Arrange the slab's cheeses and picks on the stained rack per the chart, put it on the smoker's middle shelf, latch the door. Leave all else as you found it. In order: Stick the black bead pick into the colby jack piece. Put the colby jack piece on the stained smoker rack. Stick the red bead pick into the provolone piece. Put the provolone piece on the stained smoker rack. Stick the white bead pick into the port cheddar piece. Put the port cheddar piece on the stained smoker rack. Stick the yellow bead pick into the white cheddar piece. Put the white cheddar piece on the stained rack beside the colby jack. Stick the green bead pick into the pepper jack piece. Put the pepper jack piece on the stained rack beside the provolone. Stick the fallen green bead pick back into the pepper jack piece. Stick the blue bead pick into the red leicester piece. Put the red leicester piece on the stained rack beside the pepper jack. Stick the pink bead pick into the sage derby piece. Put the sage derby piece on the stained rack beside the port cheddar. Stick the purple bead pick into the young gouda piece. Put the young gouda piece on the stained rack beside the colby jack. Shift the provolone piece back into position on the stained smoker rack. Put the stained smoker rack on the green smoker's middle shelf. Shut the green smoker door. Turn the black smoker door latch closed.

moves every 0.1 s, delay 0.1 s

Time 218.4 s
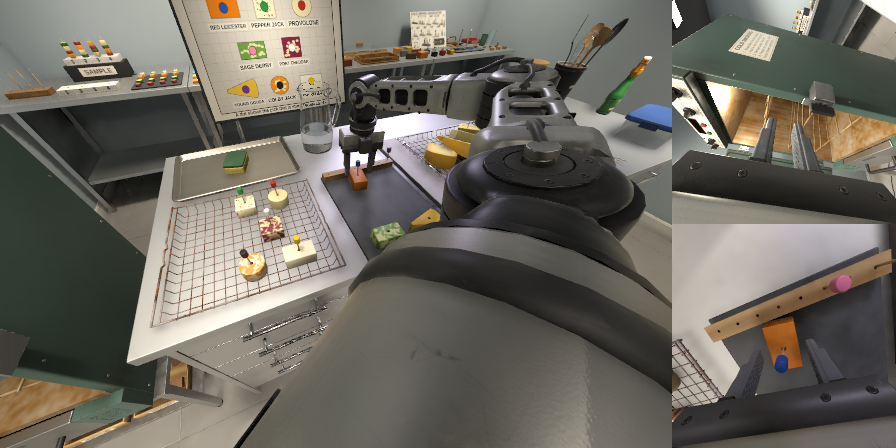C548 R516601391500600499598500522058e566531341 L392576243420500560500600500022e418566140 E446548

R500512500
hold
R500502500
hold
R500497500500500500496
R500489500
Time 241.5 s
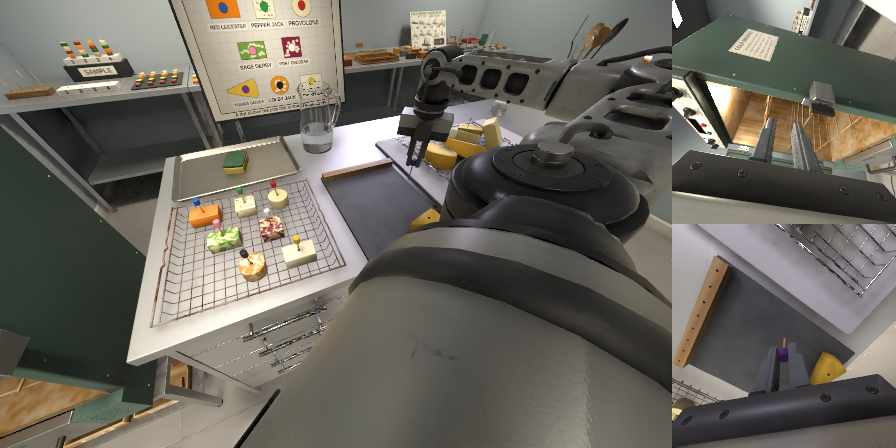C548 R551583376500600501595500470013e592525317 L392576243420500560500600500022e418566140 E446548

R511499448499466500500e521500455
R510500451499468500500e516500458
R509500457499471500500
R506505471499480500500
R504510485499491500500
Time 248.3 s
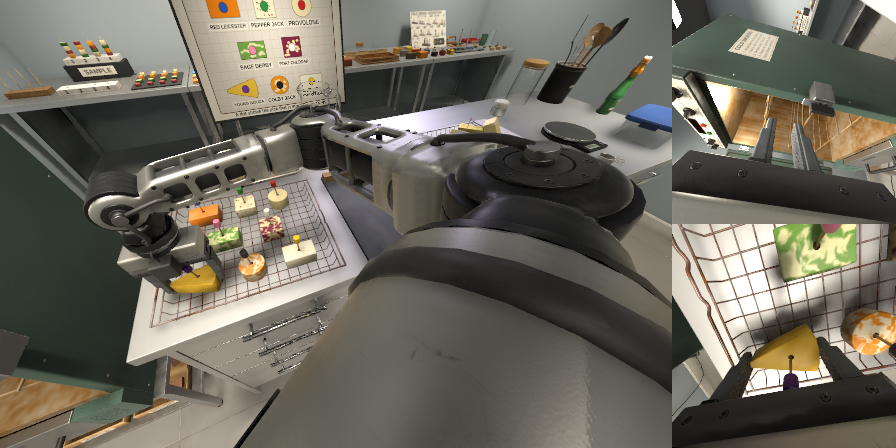C548 R428605306500600500594500533084e492546339 L392576243420500560500600500022e418566140 E446548

R500502500500500500509
R500501500500500500500
hold
hold
hold
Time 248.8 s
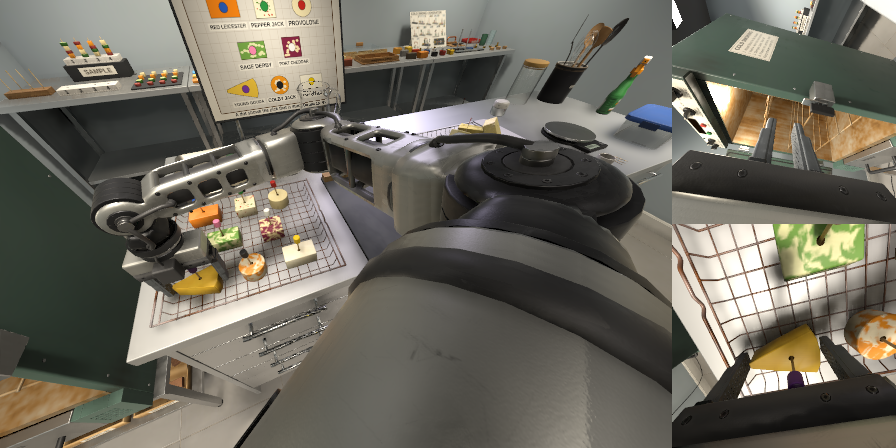C548 R428606306500600500594500533093e492546339 L392576243420500560500600500022e418566140 E446548

hold
hold
hold
R500491500
R501480501
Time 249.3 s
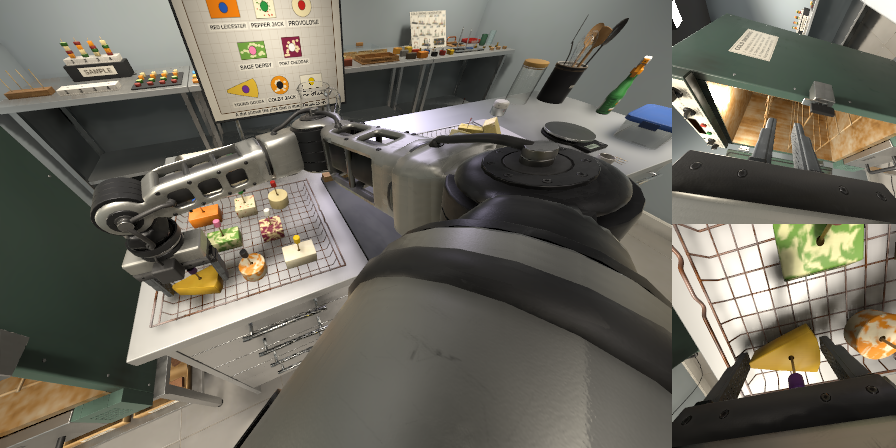C548 R428606306500600500594500534093e492546339 L392576243420500560500600500022e418566140 E446548

R502464505
R506455513500500500477
R514465532499501500500
R523482550
R528493560500501499500e542491518
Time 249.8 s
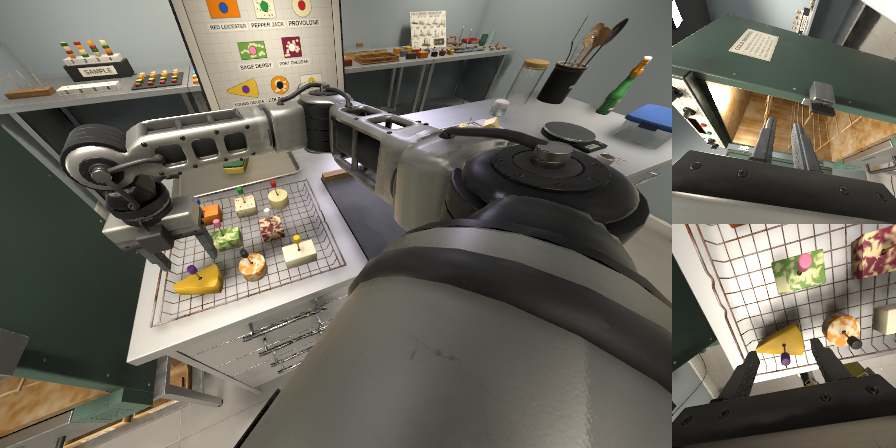C548 R431589312499600500594501533070e497539343 L392576243420500560500600500022e418566141 E446548

R528495562e540492514
R527495561500501500500e539493511
R527496561500502500500
R527496562
R527497560
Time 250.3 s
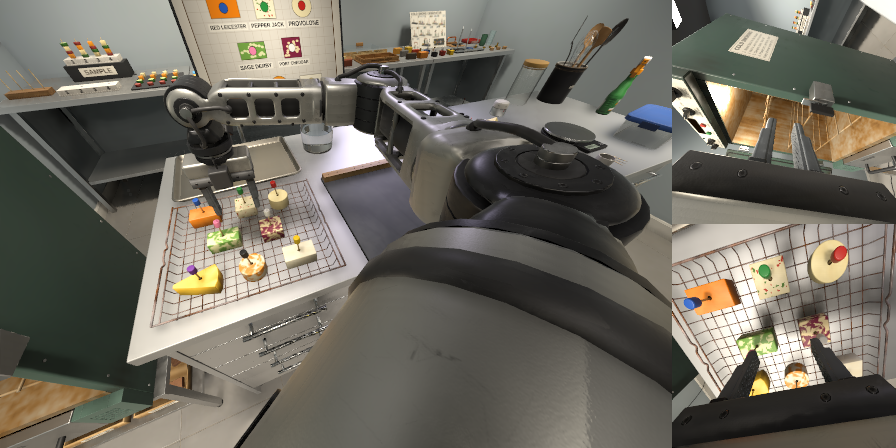C548 R446586345500600499595501531070e518535350 L392576243420500561500600500022e418566140 E446548

R525505555500501500500
R521514547
R513519529501501500500
R505519512
R501512502
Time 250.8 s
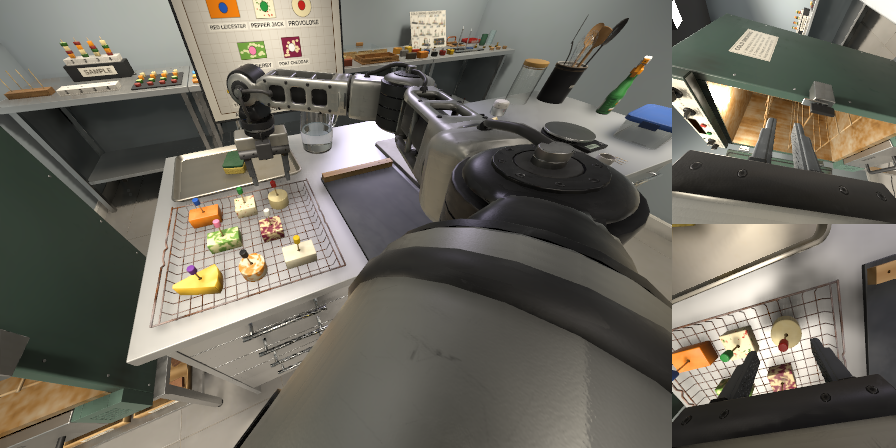C548 R458590370499600499596501529070e528536350 L392576243420500560500600500022e418566140 E446548

hold
hold
hold
hold
R500506499500499499500
R500513499500498499500
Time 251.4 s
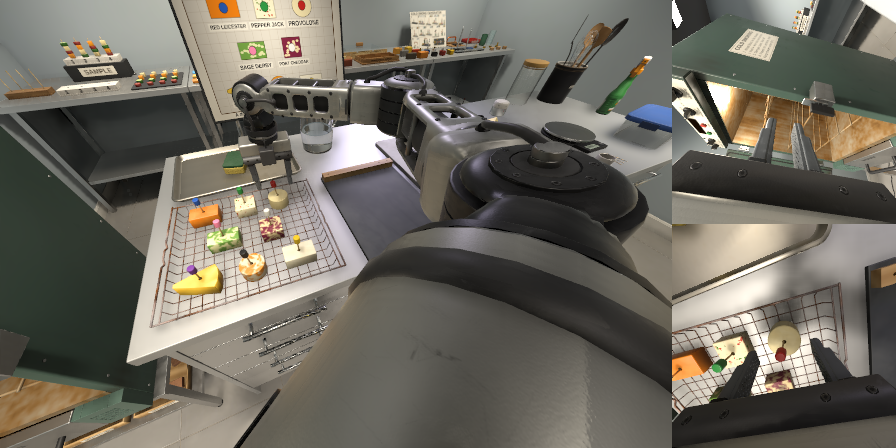C548 R458593371500600500596500529070e528537350 L392576243420500560500600500022e418566140 E446548

R500523499
R500528499500499500500
R500525500
R500517500500500500478
R500509500
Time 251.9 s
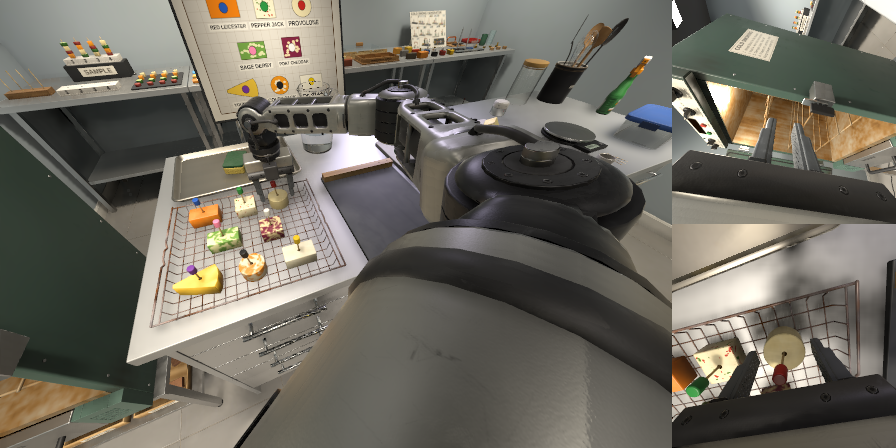C548 R458604370500600500595500531070e527541350 L392576243420500560500600500022e418566140 E446548

hold
hold
R500503499500500500494
R501501500
R502499500
R505499501
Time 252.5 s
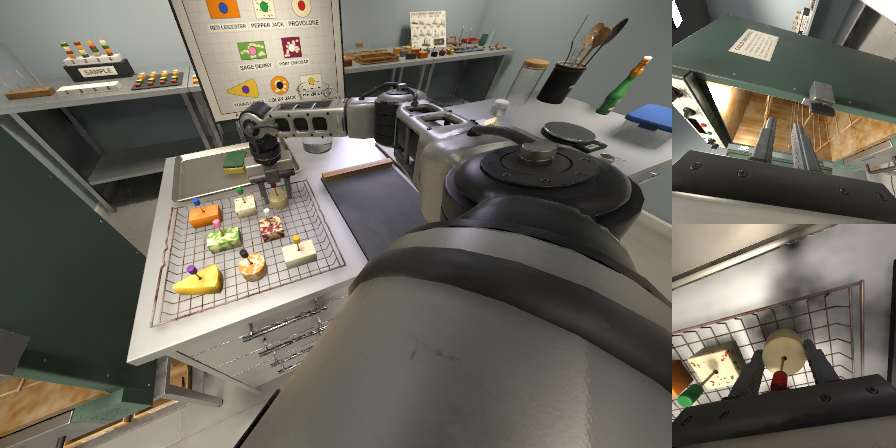C548 R458606371500600500595500531053e527541350 L392576243420500560500600500022e418566140 E446548

R508499501
R507501501
R503503501500500500513
R501503500
hold
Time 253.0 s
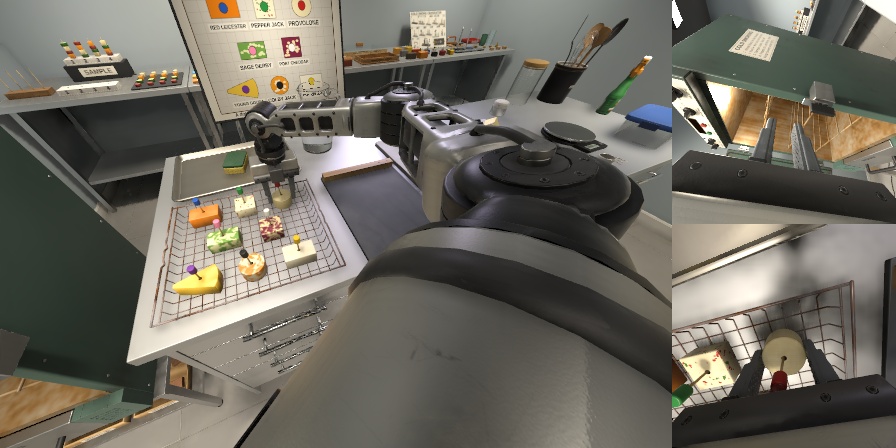C548 R461606371500600500595500531064e529541350 L392576243420500560500600500022e418566140 E446548

hold
hold
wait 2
R500492500
R500481500
R500464499
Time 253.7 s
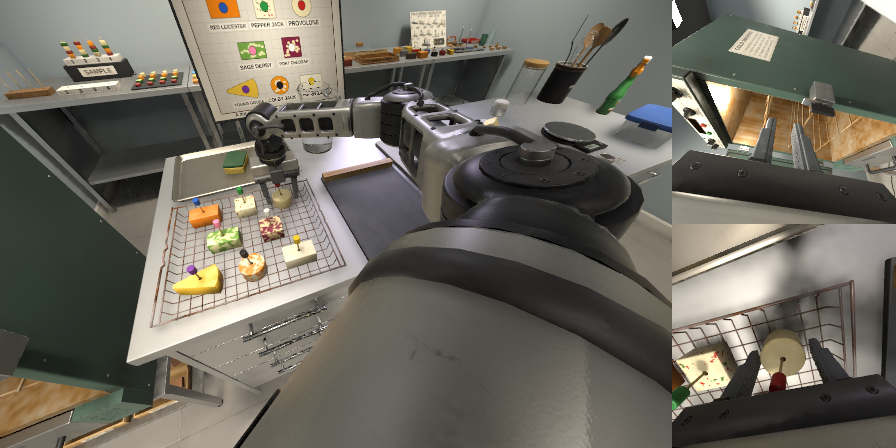C548 R461606371501600500595499531066e529541350 L392576243420500560500600500022e418566140 E446548

R503451496
R511446485
R517450473499499500500e523482500
R514462458494495503500e523486499
R505477444486490505460
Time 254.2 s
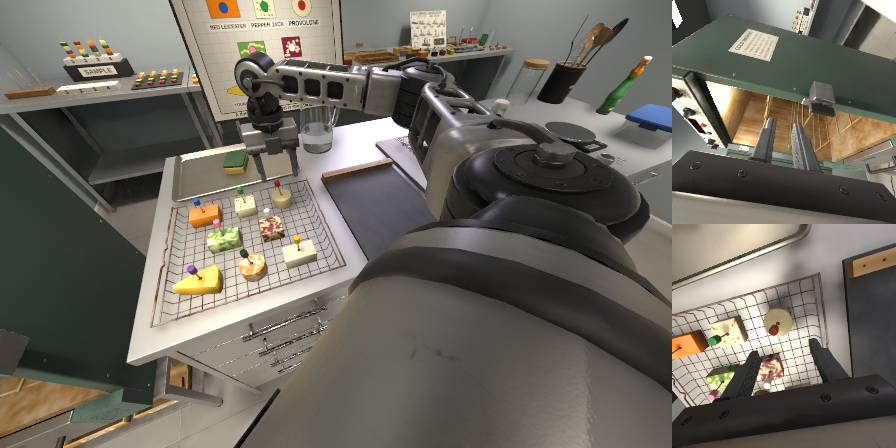C548 R465582365500600500595500532066e536533350 L392576243420500560500600500022e418566140 E446548

R493495431477484508460
R485505422470480511465
R485502416464481513500
R489491415460483513500
R494477417458486513500
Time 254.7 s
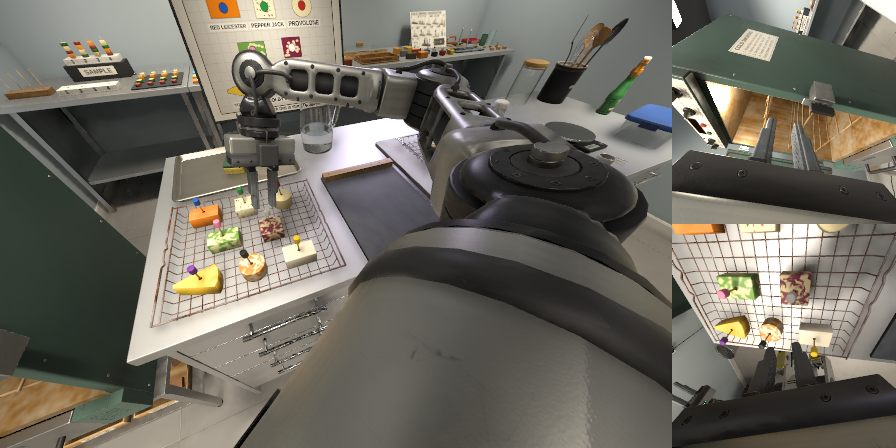C548 R462577328490590457580533550022e540535350 L392576243420500560500600500022e418566140 E446548

R498465422455489512500
R501452433453492510500e500515498
R503443445452495508500e500516497
R503436460451498505500
R502433474451500503500
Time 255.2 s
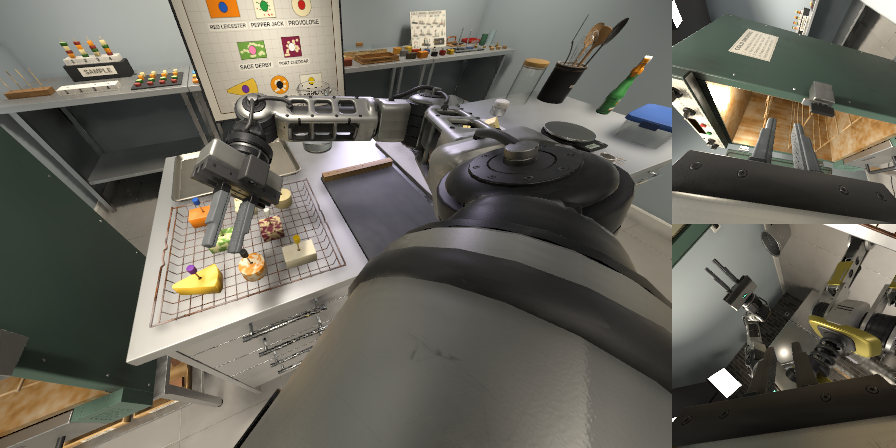C548 R461556291489529405561577517022e539544349 L392575243420500560500600500022e418566140 E446548

R500432491451502501500
R497434506451504498500
R494440522451505495500
R490449534451506493500
R486461545452506490500
